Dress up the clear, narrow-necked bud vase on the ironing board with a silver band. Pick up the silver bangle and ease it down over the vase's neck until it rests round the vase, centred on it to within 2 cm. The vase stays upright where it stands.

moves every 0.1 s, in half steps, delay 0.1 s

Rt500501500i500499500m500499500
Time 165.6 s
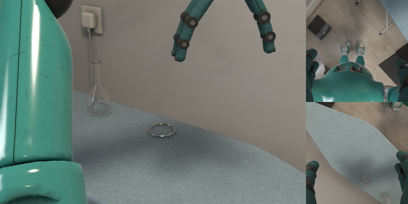C525 R529547405499600500401499483126t500425646i512574647m488574647e464520385 L413539390499600501599501517126t500575645i512426647m488426647e354516361

R495510516t500509500i500491500m500491500
R489524538500502500500t500512500i500488500m500488500
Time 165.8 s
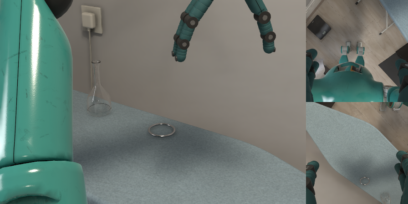C525 R529548405499600500401499483126t500426646i512573647m488573647e464520385 L413539390499600501599501517126t500575645i512426647m488426647e354516361

R482536560500504500500t500511500i500489500m500489500
R479546575502506499500t500508499i500490499m500490499
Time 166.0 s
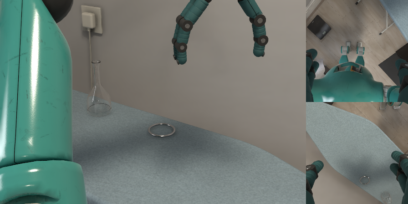C525 R527551410499600500401499484111t500435646i512563647m488563647e463522387 L413539390499600501599501517126t500575645i512426647m488426647e354516361

R477552580502510499500t500506500i500489500m500489500
R475554580503514501500t500506500i500489500m500489500
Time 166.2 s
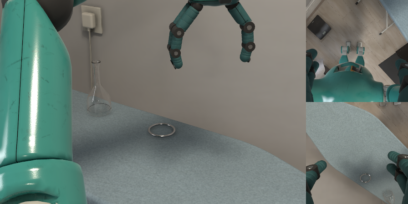C525 R525556419500600500401500487101t500440646i512557647m488557647e462526390 L413539390499600501599501517126t500575645i512426647m488426647e354516361

R475554580503516501500t500506500i500495500m500495500
R476556579504516500500t500507500i500496500m500496500
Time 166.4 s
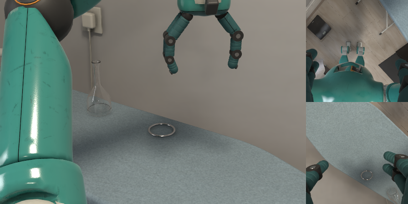C525 R522562428500600501400500493091t500443646i512551647m488551647e461531394 L413539390499600501599501517126t500575645i512426647m488426647e354516361

R478556578504518500500t500499500i500499500m500499500e496536522
R477556576504518500500t500506501i500491500m500491500
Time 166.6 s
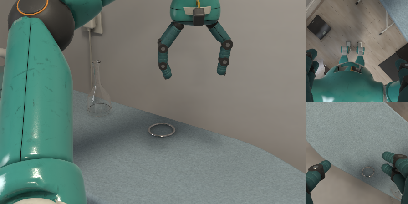C525 R519568436500600502400500499086t500447646i512550647m488550647e460536397 L413539390499600501599501517126t500575645i512426647m488426647e354516361

R476558574503518501500t500502500i500499500m500499500
R477560576503518501500t500504500i500498500m500498500
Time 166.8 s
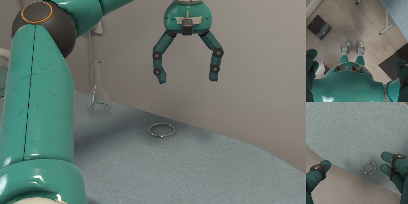C525 R517574444500600503400500506081t500448646i512546647m488546647e460540399 L413539390499600501599501517126t500575645i512426647m488426647e354516361

R477562576504516500500t500502499i500503500m500503500
R478564573504514500500
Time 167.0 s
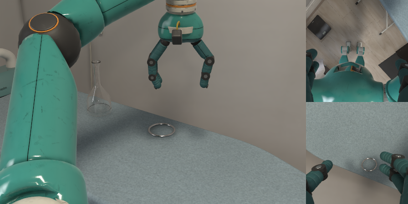C525 R514581453500600503401500513080t500450646i512546647m488546647e461544402 L413539390499600501599501517126t500575645i512426647m488426647e354516361

R478564569503512501500
R480566568502510499500
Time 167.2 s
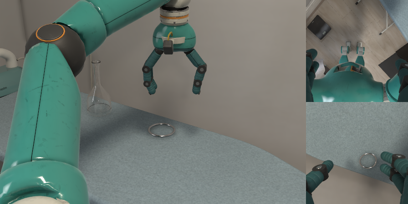C525 R512588461501600504402500518080t500451646i512548647m488548647e462549404 L413539390499600501599501517126t500575645i512426647m488426647e354516361

R480570568502506499500
R480572565
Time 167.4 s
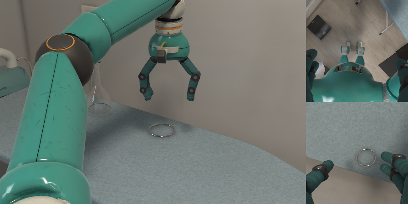C525 R509595468502600504402501521080t500451645i512548647m488548647e465554407 L413539390499600501599501517126t500575645i512426647m488426647e354516361

R484576559
R485582551
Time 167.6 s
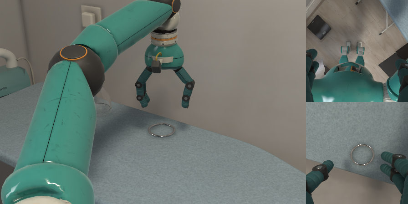C525 R507603475502600504402501522080t500451645i512548647m488548647e469559408 L413539390499600501599501517126t500575645i512426647m488426647e354516361

R489574538
R495556521
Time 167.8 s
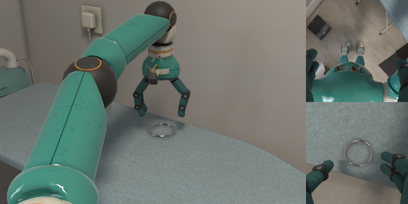C525 R506612480502600504402501522080t500451645i512548647m488548647e474565410 L413539390499600501599501517126t500575645i512426647m488426647e354516361

R499534510
hold
